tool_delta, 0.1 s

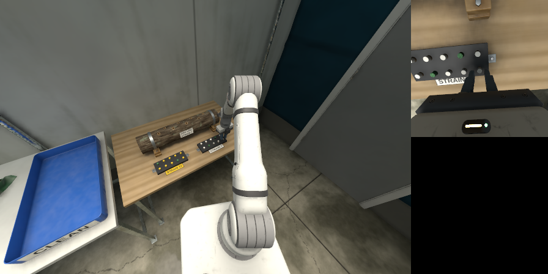R 130 743 663, 0 100 1, 86 -1 50, 23. Camera 793, 0 75 67, 100 0 0

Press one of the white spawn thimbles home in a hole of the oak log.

R500500509500500500500
